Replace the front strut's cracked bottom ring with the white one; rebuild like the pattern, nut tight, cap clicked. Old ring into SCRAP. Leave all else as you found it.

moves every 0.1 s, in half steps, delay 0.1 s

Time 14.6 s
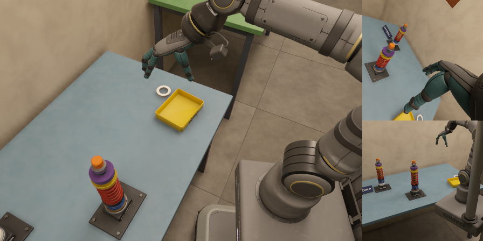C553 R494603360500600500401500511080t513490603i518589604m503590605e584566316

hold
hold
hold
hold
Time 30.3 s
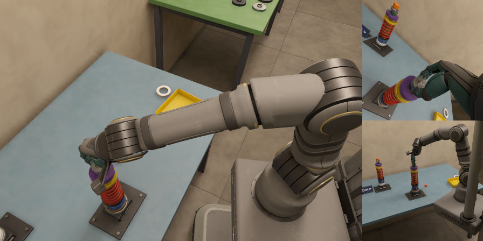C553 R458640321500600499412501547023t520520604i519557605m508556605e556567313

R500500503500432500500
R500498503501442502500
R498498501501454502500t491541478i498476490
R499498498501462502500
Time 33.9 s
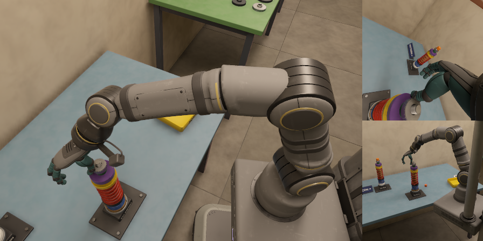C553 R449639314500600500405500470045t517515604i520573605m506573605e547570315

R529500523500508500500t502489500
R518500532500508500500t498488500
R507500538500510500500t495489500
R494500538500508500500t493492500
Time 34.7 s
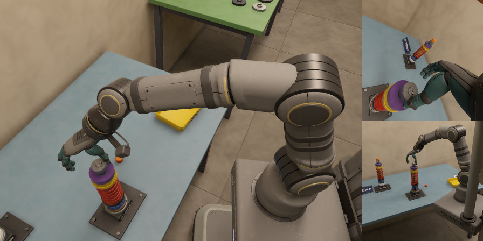C553 R449639322500600500402500480065t512496604i520573605m506573605e547570316

R472500484500508500500t497511500
R483498475498508501500t501509500
R495498471498508501500t505508500
R506498472500508500500t507506501
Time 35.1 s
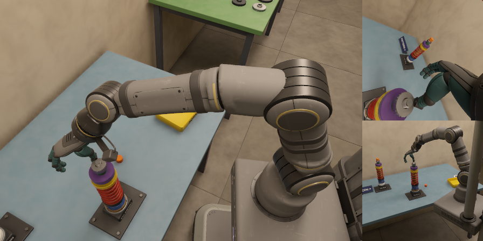C553 R445639319500600500401500484052t504508603i520573605m506573605e545571315

R519500475500508500500t509502501
R529500485500510500500t510498501
R533502497500510500500t509493501
R533504510500510500500t507488501
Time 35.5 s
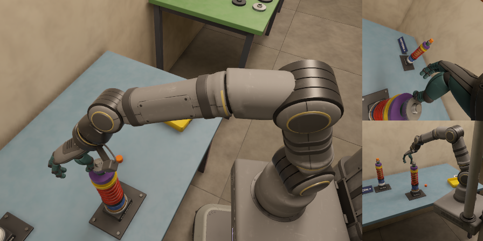C553 R448638316500600500401500489042t515518603i520573605m506573605e549570314

R530504522500508500500t503485501
R520502535500508500500t498484501
R508500539500508500500t494486500
R494500541500508500500t492490500
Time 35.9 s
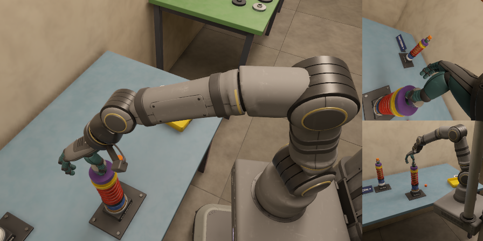C553 R452639319500600500400500495059t523501604i520573605m506573605e552568314

R483500536500508500500t488497500
R473500524500508500500t489503500
R469500512500508500500t489508500
R469500496500508500500t494511500
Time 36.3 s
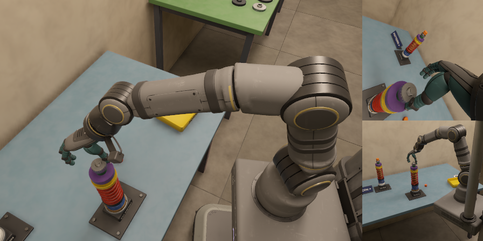C553 R449639324500600500400500500064t509496603i520573605m506573605e549570314

R473500485500508500500t499511500
R483498475500508500500t503509501
R493498472500508500500t506507501
R500500477t509504501
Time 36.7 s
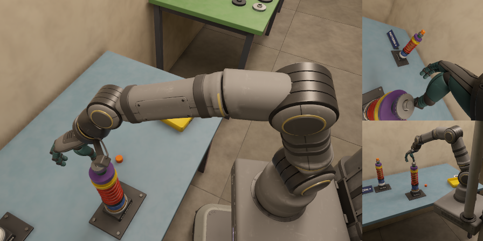C553 R445638321500600500400500504051t504509603i520573605m506573605e546571312

Rt511500501
Rt511497501
Rt509494501
R503502500t506493500
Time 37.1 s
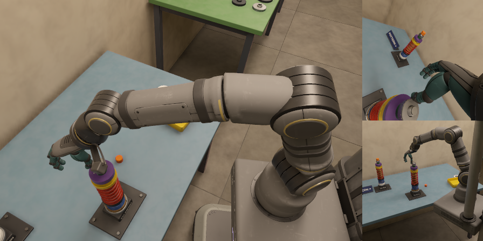C553 R445638319500600500400500505048t514512604i520573605m506573605e546571312

Rt504492500
Rt502491500
Rt501491500
Rt499491500
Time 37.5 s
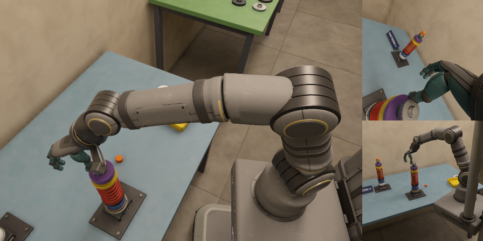C553 R445638319500600500400500505051t517509605i520573605m506573605e546571312

Rt498491499
R507502499t497490499
R515502496500504500500t497490499
R524502491500506500500t496489499
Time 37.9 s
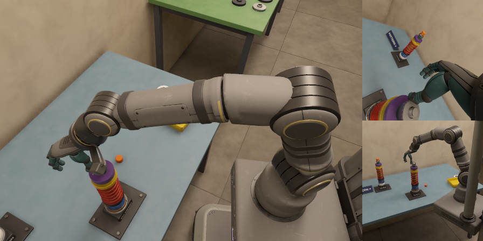C553 R445638319500600500400500506051t517509604i520573605m506573605e547571311

R532502495500508500500t495488499
R537502504500508500500
R535502518500508500500t492489499
R528500529499506498500t491492499
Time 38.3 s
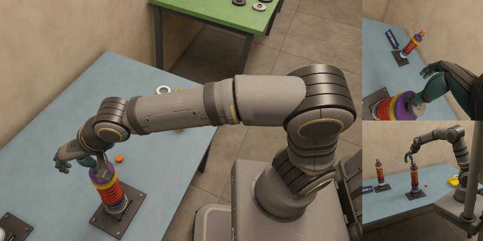C553 R450638318500600500401500511060t517500604i520573605m506573605e551569311

R516500536499506498500t491497499
R504498538500506500500t492502499
R490500533500508500500t495505500
R481500528500508500500t498506500
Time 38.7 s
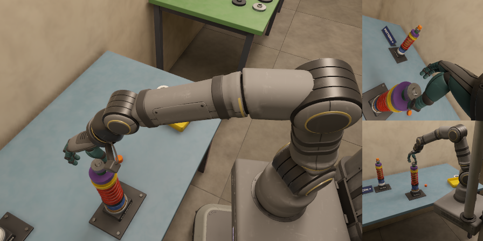C553 R452638324500600500401500516063t508497603i520573605m506573605e552568313

R472500517500508500500t500507501
R471500505500508500500t502506501
R471500492500508500500t504507501
R478500482500508500500t506506501
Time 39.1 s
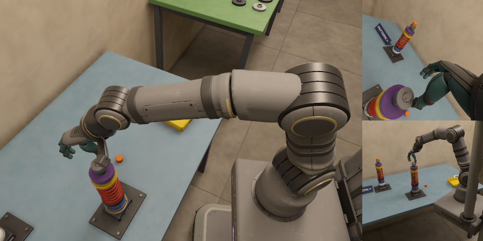C553 R447638326500600500402500520057t505503604i520573605m506573605e548570311

R487498474500508500500t508505501
R499500470500508500500t509503500
R509500470500508500500t510499500
R521502475500508500500t510495500
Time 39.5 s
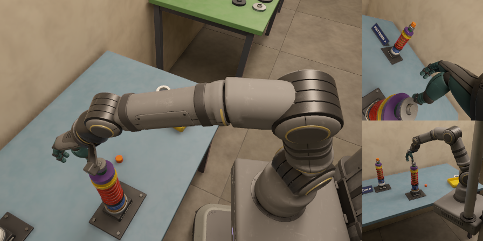C553 R445638321500600500403500525045t510515604i520573605m506573605e547571309

R530502486500508500500t508491501
R536502500500508500500t504488501
R534502514500508500500t499487500
R527502525500508500500t495489500
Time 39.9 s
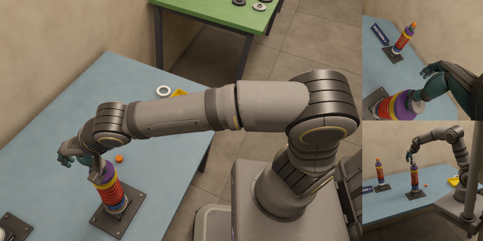C553 R450638320500600500404500529052t522508604i520573605m506573605e551569309

R516502533500508500500t493492500
R504500538502508499500t491496500
R491500537502508499500t490501500
R481500530500506500500t489506500e479508489
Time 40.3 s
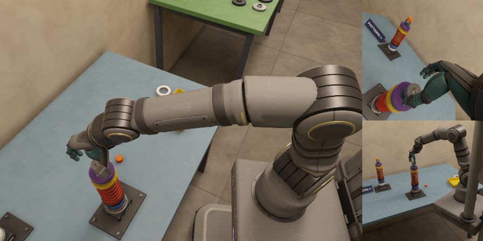C553 R452638325500600500406500534066t518494604i520573605m506573605e552569310

R472500522500506500500t490510500
R467500506500508500500t496511500
R471500492500508500500t501510500
R476500483500508500500t505508501
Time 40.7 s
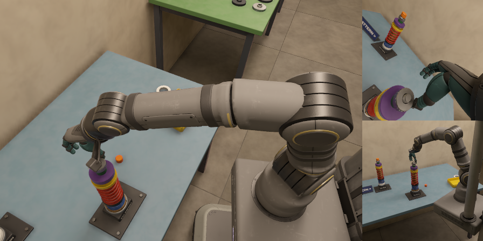C553 R448638327500600500408500538057t504504603i520573605m506573605e547571307

R487498474498508501500t507506501
R496500470500508500500t509503501
R511500471500508500500t510499501
R521502475500508500500t510495501
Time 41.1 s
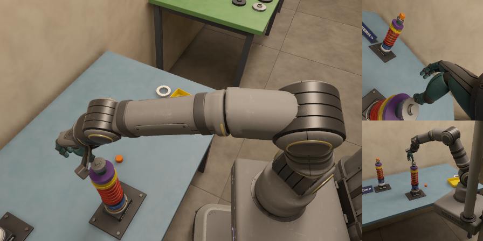C553 R446638323500600500409500542044t509516604i520573605m506573605e547572305

R530504486500510500500t508490501
R536504497500510500500t504486501
R536504513500508500500t499484500
R530502525500506500500t494486500
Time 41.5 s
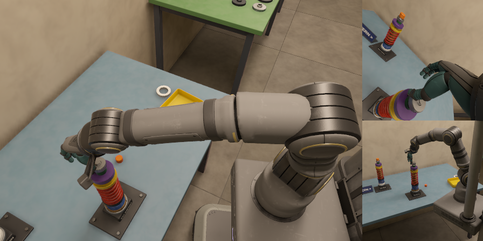C553 R451638321500600500412500547052t523509605i520573605m506573605e551570304

R517500535500506500500t492490499
R512500531500508500500t491495499
R516500508500508500500t489501500
R522500483500506500500t491506500
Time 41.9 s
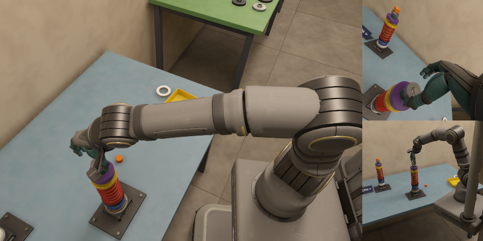C553 R454638325499600500414499551063t514497604i520573605m506573605e553569306

R524500469t495507500
R519498475t500506501
R510500487t502504501
Rt503503501
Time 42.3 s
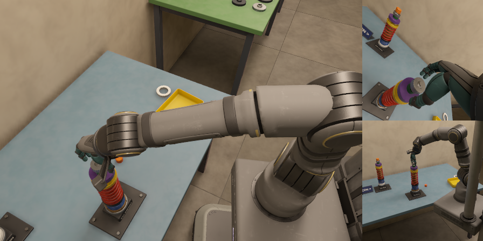C553 R457638321499600500415499552056t511504604i520573605m506573605e556568306

hold
Rt501501500
hold
Rt500502500i500496500m500496500
Rt500504500i500495500m500495500
Ri500495500m500495500
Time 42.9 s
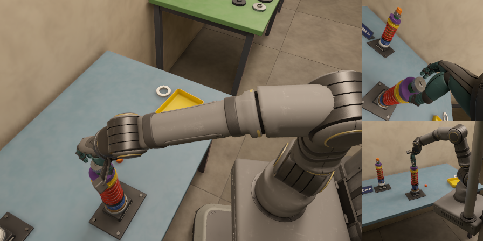C553 R457638320500600500415500552052t513506605i520571605m505571606e556568306

Rt500504500i500495500m500495500
Rt500504500i500495500m500495500
Rt500504500i500495500m500494500
Rt500504500i500495500m500494500
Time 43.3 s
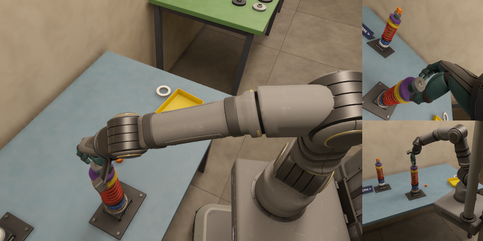C553 R457638320500600500415500552041t513511605i520565605m505565606e556568306

Rt500504500i500495500m500494500
Rt500504500i500495500m500494500
Rt500505500i500495500m500494500
Rt500505500i500495500m500494500
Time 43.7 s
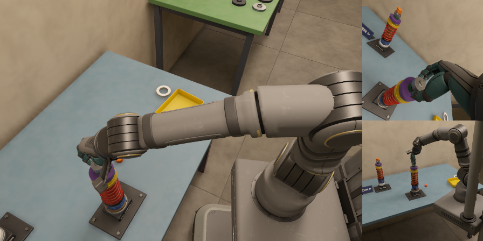C553 R457638320500600500415500552030t513515605i520559605m505558606e556568306

Rt500502500i500499500m500498499
Rt500507498i500498499m500496498
Rt501512497i499496498m500494497
R501498502500496500500t501515497i499494498m500493497
R501496502500482500500
R501496502499462498500i499494499m499492497
R500498500499438498500
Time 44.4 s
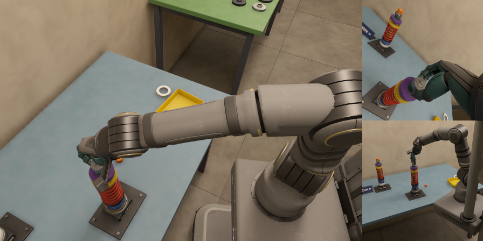C553 R458638320500600500412500547026t513518604i520557605m506557605e557567308

R500498503499418498500i499493499
R500498503500406500500e498498540
R500498503500402500500
R500496503498398501500
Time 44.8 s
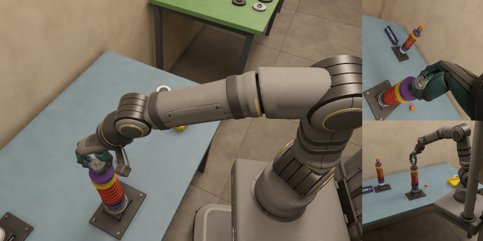C553 R458638320501600500400501500026t513518604i520557605m505557606e557567315

R500496503498390501500
R500496503498378501500
R500496503498372501500
R500496503497372500500
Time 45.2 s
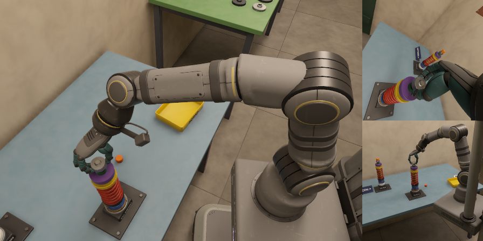C553 R458637320501600501422501437026t514518605i520558605m505557605e546571318

R500494503497400500500
R500494503497434500500t499513497
R502494503500468500500
hold
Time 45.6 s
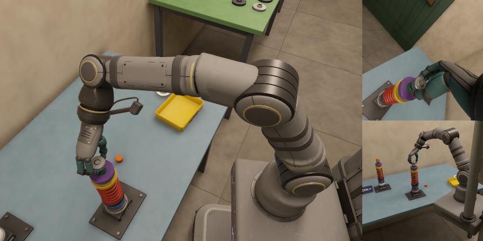C553 R457637320500600500468500405026t514518605i520558606m505557605e535577321

hold
R500498503
hold
R500496503
R500478503
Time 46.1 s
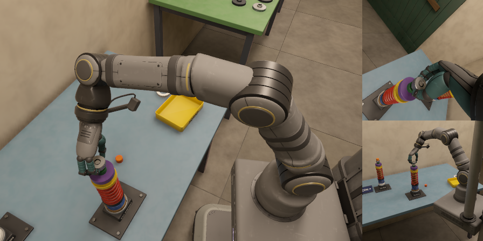C553 R458636320500600500471500404026t513518604i520558606m505557606e535577321

R501456504
R503434513500506500500
R505426526500512500500
R513444549499524498500
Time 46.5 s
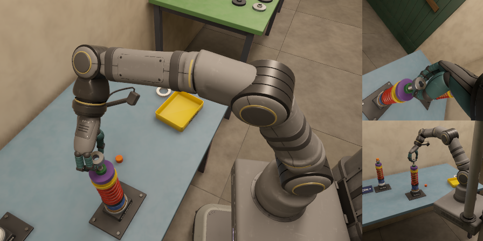C553 R458629321500600501469500405026t512518604i520557605m505557606e537576322

R519474569499536498500
R523500584499544498500
R522512587500546500500
R522520587500546500500
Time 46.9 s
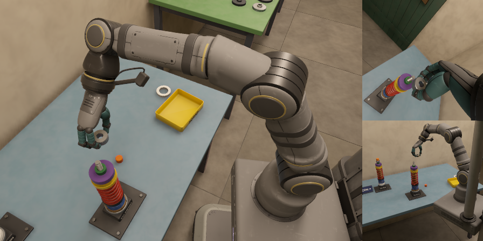C553 R461624333500600500450500414026t512518604i520557605m505557606e542573324

R521530585500546500500
R521552578500546500500
R518576568501546502500
R513602549500540500500
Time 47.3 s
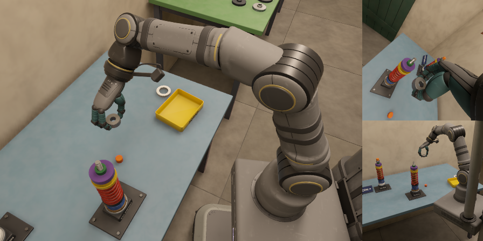C553 R465631348500600499427500431026t512518604i520557605m505557606e546571325

R507618528502532499500
R501630512502524499500
R501632504503520500500
R501634502500520500500e457526506
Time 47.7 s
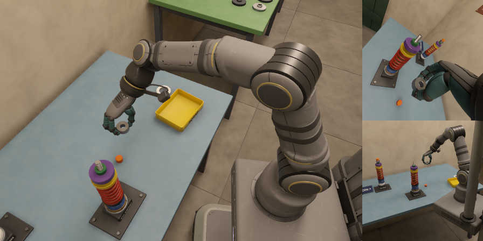C553 R466652353500600500415500447026t512518604i520557605m505557606e542573327

R501634502500520500500
R499634498500518500500
R500632500501518502500
R500632500501518502500
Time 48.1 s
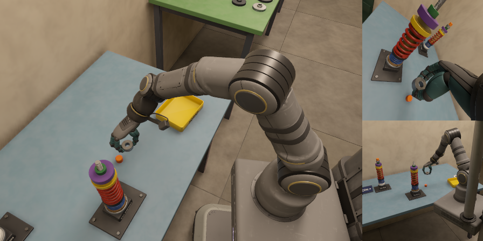C553 R466676353500600500410500457026t512518604i520557605m505557606e533580330

R501632502500520500500
R500628500500518500500
R500618500500516500500e451566526
R500594500501512502500
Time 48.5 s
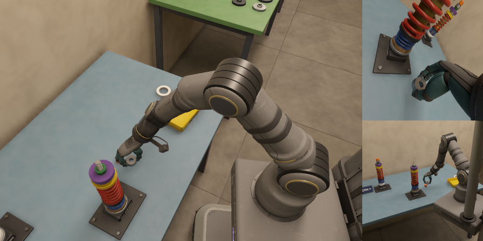C553 R466700353501600500405500468026t512518604i520557605m505557606e524591336

R500568500
R500538500
hold
hold
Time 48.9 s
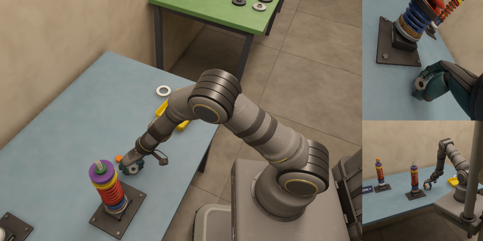C553 R466711353500600500404500472026t512518604i520557605m505557605e520597337

hold
Rt500507499i500496499m500496499
R501500502t500501500i500499500m500499500
Rt500499500i500501500m500501500
Rt500499500i500502500m500502500
Rt500498500i500503500m500503500
